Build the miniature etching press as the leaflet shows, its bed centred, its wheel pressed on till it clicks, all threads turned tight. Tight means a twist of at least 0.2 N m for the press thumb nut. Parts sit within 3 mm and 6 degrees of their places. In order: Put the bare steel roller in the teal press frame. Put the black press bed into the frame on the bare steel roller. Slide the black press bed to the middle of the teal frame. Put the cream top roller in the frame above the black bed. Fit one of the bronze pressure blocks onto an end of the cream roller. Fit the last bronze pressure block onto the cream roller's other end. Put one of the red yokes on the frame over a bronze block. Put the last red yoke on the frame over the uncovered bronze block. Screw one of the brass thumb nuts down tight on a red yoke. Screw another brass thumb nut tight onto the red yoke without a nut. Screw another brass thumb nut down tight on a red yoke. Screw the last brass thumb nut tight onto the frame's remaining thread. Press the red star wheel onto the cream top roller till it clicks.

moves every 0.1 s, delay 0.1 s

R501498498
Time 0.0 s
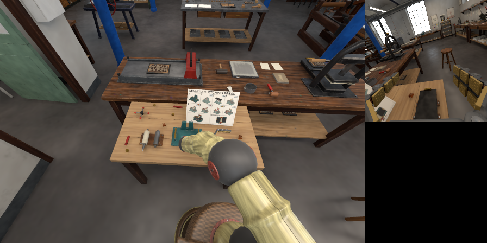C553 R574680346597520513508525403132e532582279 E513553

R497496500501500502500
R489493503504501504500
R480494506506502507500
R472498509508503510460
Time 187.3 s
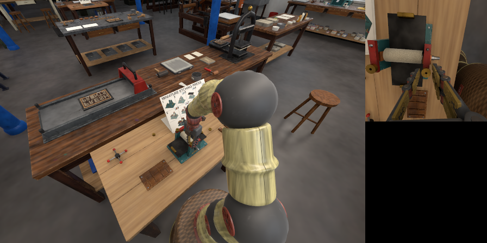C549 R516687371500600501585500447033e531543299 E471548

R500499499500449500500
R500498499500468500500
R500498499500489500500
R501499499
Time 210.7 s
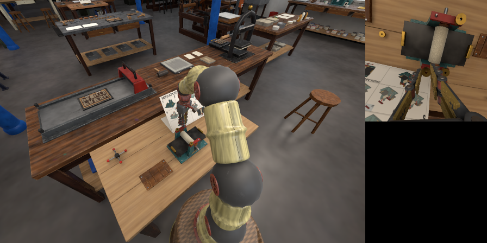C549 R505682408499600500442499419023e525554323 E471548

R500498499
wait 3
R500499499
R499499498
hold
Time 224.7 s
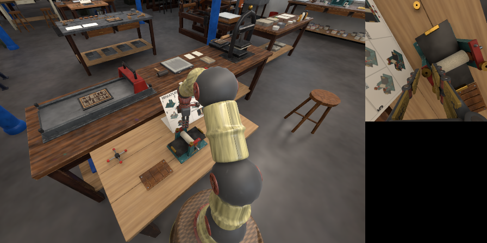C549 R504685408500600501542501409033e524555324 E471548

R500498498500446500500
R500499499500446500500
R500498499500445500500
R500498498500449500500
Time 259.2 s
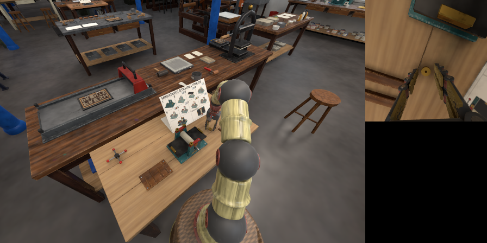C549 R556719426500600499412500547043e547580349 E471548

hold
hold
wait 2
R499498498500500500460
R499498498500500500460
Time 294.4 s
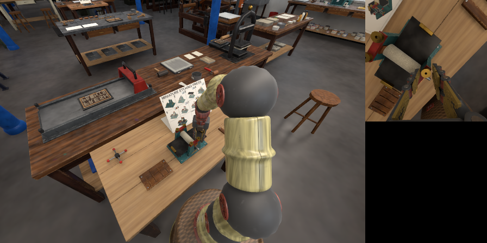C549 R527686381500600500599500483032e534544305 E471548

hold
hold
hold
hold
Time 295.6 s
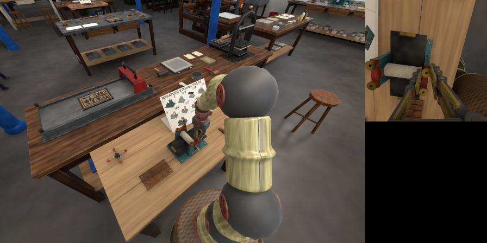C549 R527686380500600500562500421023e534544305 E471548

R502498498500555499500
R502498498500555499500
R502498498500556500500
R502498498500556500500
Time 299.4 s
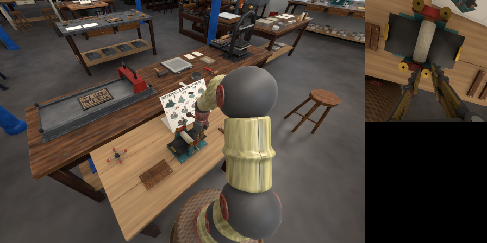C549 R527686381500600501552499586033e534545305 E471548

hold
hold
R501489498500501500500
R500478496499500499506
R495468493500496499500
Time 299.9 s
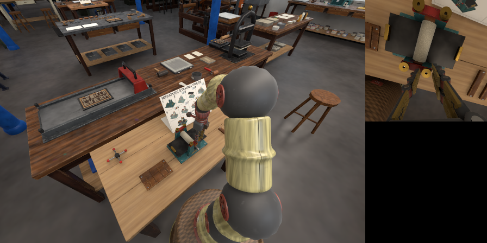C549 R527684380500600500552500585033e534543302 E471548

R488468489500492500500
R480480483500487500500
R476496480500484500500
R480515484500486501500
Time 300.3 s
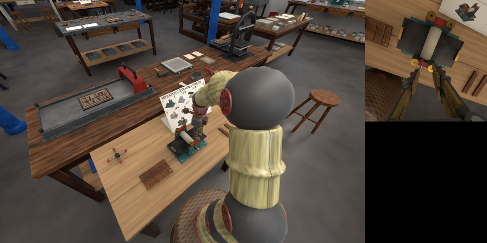C549 R520674375501600501539499592039e532539294 E471548

R487527489500491501500
R495528494500495501500
R499520498
R501509499
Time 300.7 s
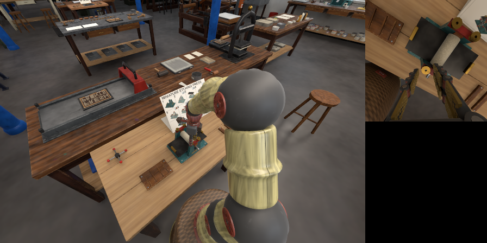C549 R516683371500600501527499596039e531542297 E471548

hold
hold
R501498499500500500461
hold
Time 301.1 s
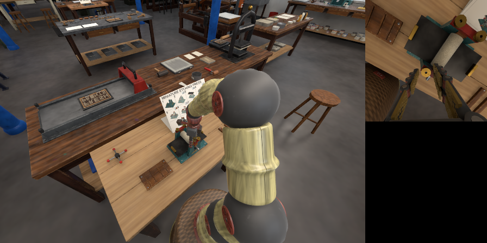C549 R516686371500600501527499596039e531542299 E471548

R500499499
R500499499
hold
hold
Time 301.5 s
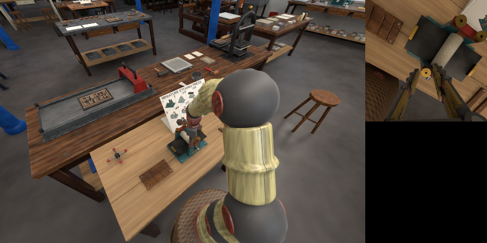C549 R516686371500600501527499596030e531542299 E471548

hold
hold
hold
hold
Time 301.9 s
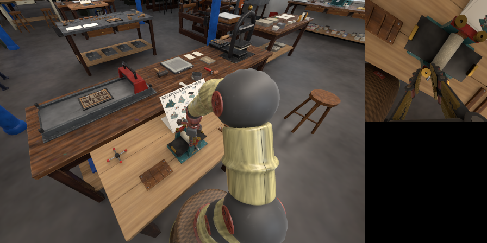C549 R516686371500600501527499596023e531543299 E471548

hold
hold
hold
R501498499500521500500
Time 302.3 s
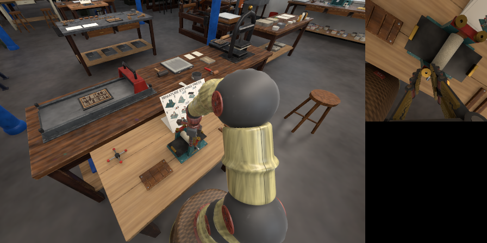C549 R516686371500600501527500596023e531543299 E471548

R501498499500538500500
R502498499500529500500
hold
hold
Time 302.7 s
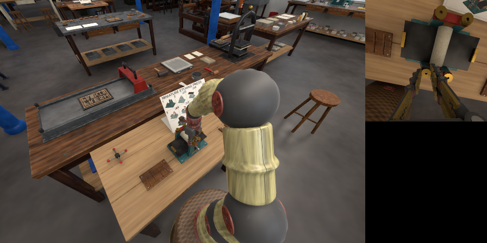C549 R516686371500600501559499581023e531542299 E471548

hold
R501499499500500500500
hold
hold
hold
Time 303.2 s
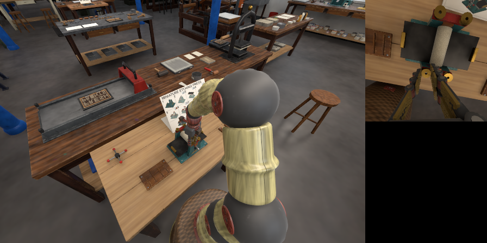C549 R515686371500600501559499581023e531543299 E471548

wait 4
R501499499500500500510
hold
hold
hold
R500498500
hold
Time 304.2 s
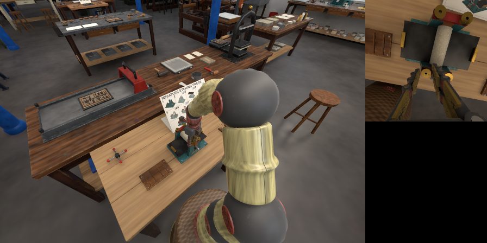C549 R515686371500600501559499581033e531543299 E471548

hold
hold
R502489498500502500500
R502480498
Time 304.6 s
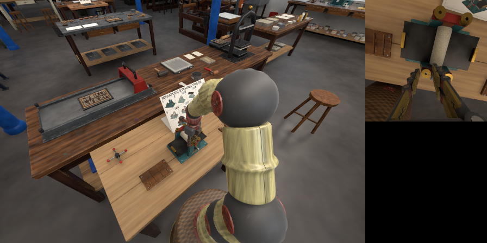C549 R515686371500600501559500581033e531542298 E471548

R502478498500501500500
R501484498
R500491500
hold
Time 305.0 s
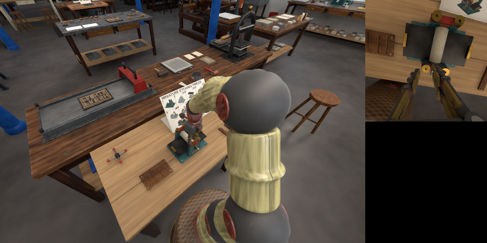C549 R516678371500600501560499580033e532540294 E471548

hold
R501498499
hold
hold
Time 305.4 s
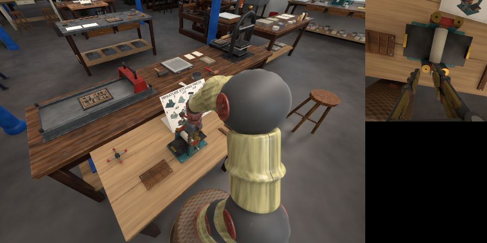C549 R516678371500600501560500580033e532540294 E471548

B499502498
B495508494
B490517488
B486526481
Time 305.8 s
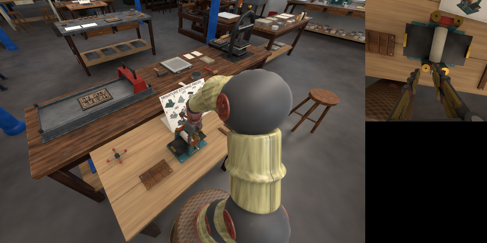C549 R515679370500600500560500580033e531540291 E471548

B482534475
B478540471
B476544468
B476546467
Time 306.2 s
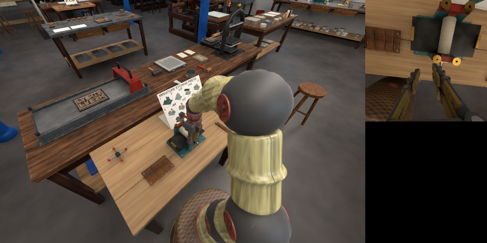C549 R515678371500600501560500580033e530540291 E471548

B476545467
B477543469
B479539472
B482533476
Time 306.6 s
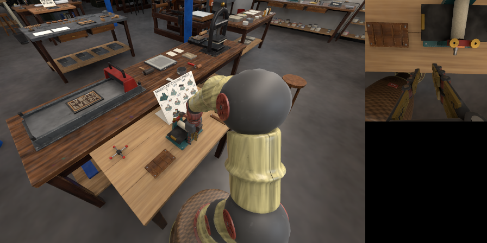C549 R516678371500600501560500580033e531540293 E471548

B486526481
B490517487
B495508494
hold
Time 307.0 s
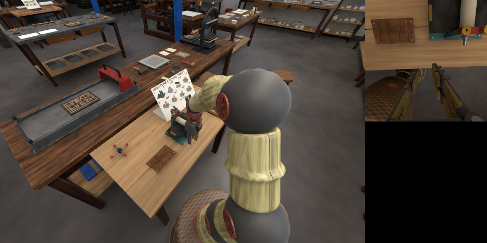C548 R516678372500600501560499580033e533540296 E471548

hold
hold
hold
hold
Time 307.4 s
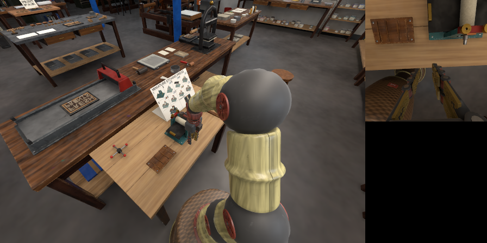C549 R516678371500600501560500580033e532540293 E471548

hold
hold
hold
R493495503503498501500
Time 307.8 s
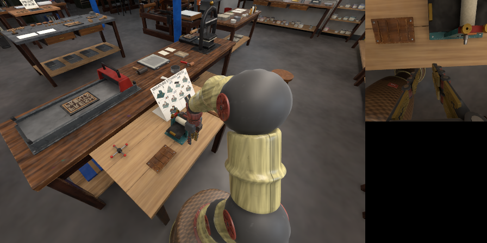C549 R516678371500600501560500580033e532540294 E471548

R483492507505495501500
R472495510508492501500
R464502513511489502513
R458507515512487503500
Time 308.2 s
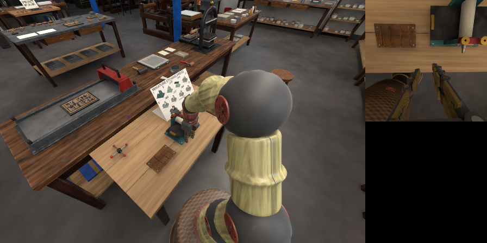C549 R506677375498599510553493585033e529540292 E471548

R454508516512486504500
R452509515512485504500
R450510514512485504500
R449510512511485504500
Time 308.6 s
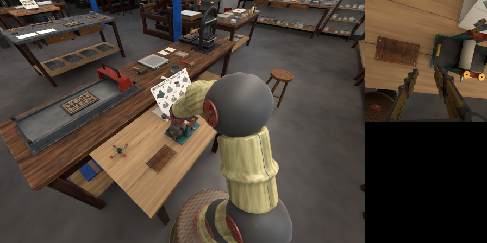C549 R486681382490596526534479592046e523543296 E471548

R448510509510485504500
R447510508508485503500
R447511506506484501500
R447510504504484500500
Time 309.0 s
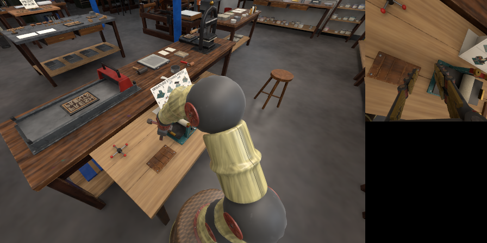C549 R463686386480592534514468594046e514548302 E471548

R447510502502484499500
R447510499500485497500
R447511497498485496500
R447511495496484495500
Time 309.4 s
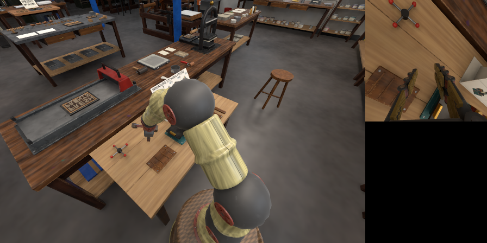C549 R440691386477592531491467594046e501555308 E471548

R448510493495484493500
R450510491494485492500
R451510490493485492500
R453509489493486491500
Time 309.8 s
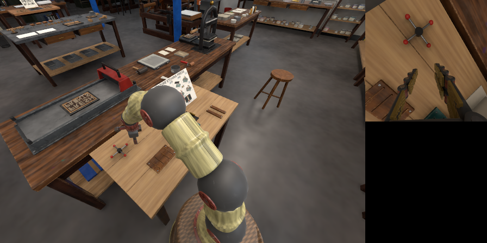C549 R417697383483597518466477591046e486564315 E471548

R455508488493486491500
R459507487492487492500
R465507488493489492500
R475504491495492494500
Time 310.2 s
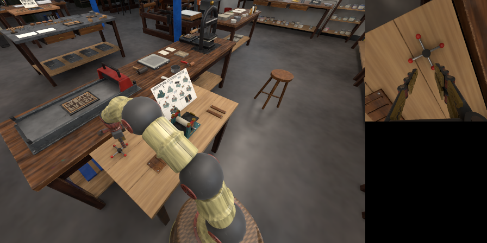C549 R398701377495600504446494584046e470578319 E471548

R484502493497495497500
R493499496498497499500
hold
hold
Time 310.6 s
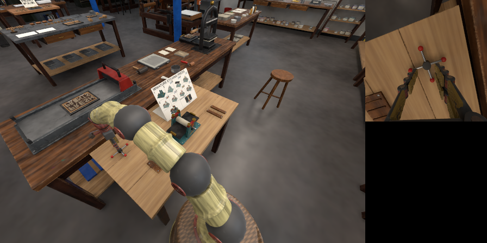C549 R392702375501600500440501580046e466583319 E471548

hold
hold
hold
hold
R502498500
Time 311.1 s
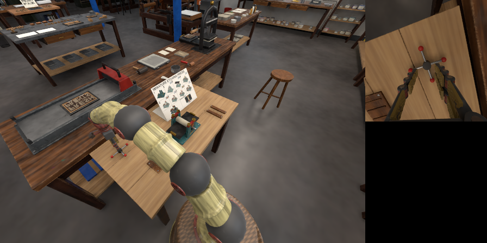C549 R392702375500600500440501580046e466583319 E471548

hold
R502498500
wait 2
R500506500501501501500
R500515500
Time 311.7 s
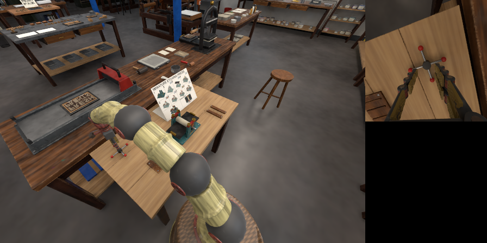C549 R392703375500600500441500580046e466583320 E471548

R500520499
R500519500
R501516500
R501511500
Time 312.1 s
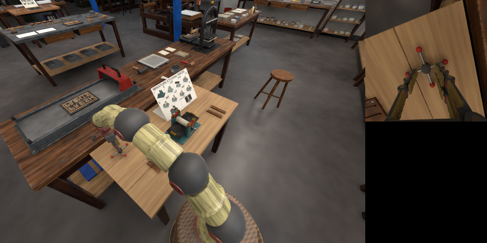C549 R391712375500600500441500581046e464588321 E471548

R502505499
hold
hold
hold
